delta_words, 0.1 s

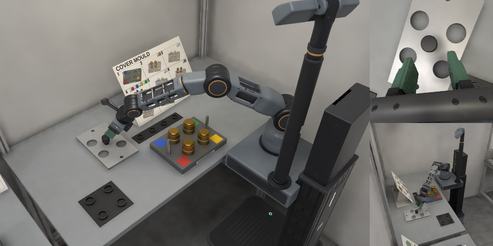R -297 987 1100, -54 82 18, 31 0 95, 50. Base. Camera 1967, 0 65 76, 100 -1 0

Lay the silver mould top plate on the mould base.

R left 9 down 6 near 2 ccw 2 tipleft 2 B500500500
